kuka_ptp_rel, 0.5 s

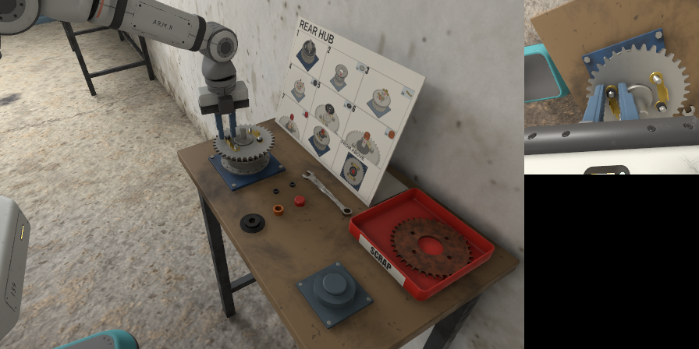R joints -14 42 79 0 60 -70, 671 154 96, -1 0 -100, 100 -10 -1, 18. Torso joints 483. Base. Camera 498 -594 605, 25 72 -65, 93 -36 -4

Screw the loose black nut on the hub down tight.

PTP_REL {A1 -0.04, A2 -0.26, A3 0.48, A4 -0.03, A5 -0.29, A6 -27.04}
GRIP(9.1)
